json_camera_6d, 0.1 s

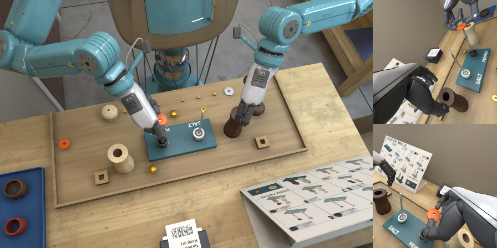R -63 -6 684, 33 23 92, 33 88 -34, 17, tips 18 24 107, 17 68 108, 6 44 67. L 150 -46 732, -4 41 91, 26 -88 40, 63, tips 15 -8 124, 23 -86 126, 6 -86 125. Base. Camera 819, 4 -41 -91
{"right": {"position": [-0.063, -0.006, 0.684], "rotation": [0.886, -0.410, -0.216, 0.326, 0.883, -0.339], "gripper": 0.017, "thumb": [0.018, 0.024, 0.107], "index": [0.017, 0.068, 0.108], "middle": [0.006, 0.044, 0.067]}, "left": {"position": [0.150, -0.046, 0.732], "rotation": [-0.964, -0.257, 0.071, 0.263, -0.877, 0.401], "gripper": 0.063, "thumb": [0.015, -0.008, 0.124], "index": [0.023, -0.086, 0.126], "middle": [0.006, -0.086, 0.125]}, "base": [0.000, 0.000, 0.000]}

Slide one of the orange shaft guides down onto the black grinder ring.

{"right": {"position": [-0.064, -0.003, 0.691], "rotation": [0.886, -0.410, -0.215, 0.325, 0.883, -0.339], "gripper": 0.014, "thumb": [0.017, 0.025, 0.106], "index": [0.018, 0.065, 0.107], "middle": [0.006, 0.044, 0.067]}, "left": {"position": [0.150, -0.046, 0.732], "rotation": [-0.963, -0.259, 0.071, 0.265, -0.878, 0.399], "gripper": 0.064, "thumb": [0.015, -0.007, 0.124], "index": [0.023, -0.086, 0.126], "middle": [0.006, -0.086, 0.125]}, "base": [0.000, 0.000, 0.000]}
